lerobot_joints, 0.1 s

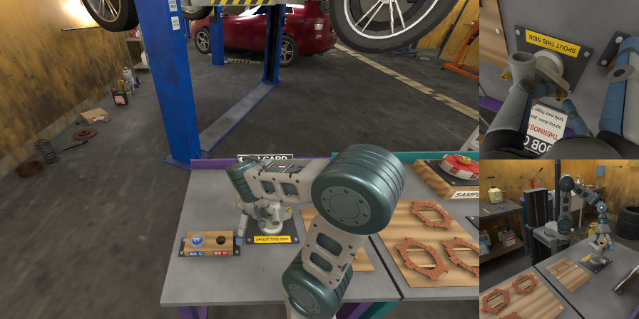R joints 5 -50 -7 135 30 42 -35, 508 82 964, 32 -20 -93, 52 85 0, 25, tips 0 -22 157, 124 0 138, 0 22 158, -124 0 138. Torso joints 573. Base. Camera 26 159 1558, 79 -3 -61, -4 -100 0
{"j1.pos": 4.6, "j2.pos": -49.8, "j3.pos": -7.0, "j4.pos": 135.1, "j5.pos": 29.8, "j6.pos": 42.3, "j7.pos": -35.4, "grip.pos": 15, "thumb_x.pos": 0.0, "thumb_y.pos": -21.7, "thumb_z.pos": 157.1, "index_x.pos": 124.1, "index_y.pos": 0.0, "index_z.pos": 138.1, "middle_x.pos": 0.0, "middle_y.pos": 22.0, "middle_z.pos": 157.6, "ring_x.pos": -123.7, "ring_y.pos": 0.0, "ring_z.pos": 138.4, "t1.pos": 572.8, "forward.pos": 0.0, "left.pos": 0.0, "turn_left.pos": 0.0}

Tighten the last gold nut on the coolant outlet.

{"j1.pos": 4.7, "j2.pos": -49.8, "j3.pos": -6.9, "j4.pos": 135.2, "j5.pos": 29.5, "j6.pos": 42.3, "j7.pos": -35.4, "grip.pos": 14, "thumb_x.pos": 0.0, "thumb_y.pos": -19.9, "thumb_z.pos": 157.2, "index_x.pos": 124.0, "index_y.pos": 0.0, "index_z.pos": 138.2, "middle_x.pos": 0.0, "middle_y.pos": 19.3, "middle_z.pos": 157.5, "ring_x.pos": -123.9, "ring_y.pos": 0.0, "ring_z.pos": 138.2, "t1.pos": 572.7, "forward.pos": 0.0, "left.pos": 0.0, "turn_left.pos": 0.0}
